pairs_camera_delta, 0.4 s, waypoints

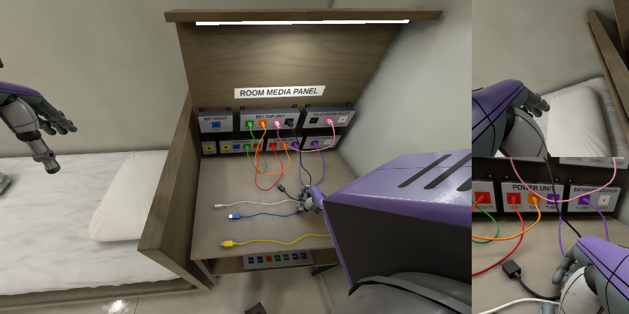R 247 172 629, -43 41 81, 40 -72 57, 16, tips 17 25 106, 17 69 108, 6 43 74, -10 40 66. L -321 -23 287, 0 70 72, 45 64 -62, 96, tips 15 12 123, 21 -106 124, 4 -106 125, -13 -107 122. Base. Head -27 46. Camera 1377, 0 -70 -72

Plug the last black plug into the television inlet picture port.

R: position x=-10 y=-13 z=-5 rotation rx=-1.6 ry=+6.0 rz=+4.5 grip=+1 thumb thumb_x=+0 thumb_y=+0 thumb_z=+0 index index_x=+0 index_y=+0 index_z=+0 middle middle_x=+0 middle_y=+0 middle_z=+0 ring ring_x=+0 ring_y=+0 ring_z=+0 | L: position x=+0 y=+0 z=+0 | base forward=+0 left=+0 turn_left=+0.0
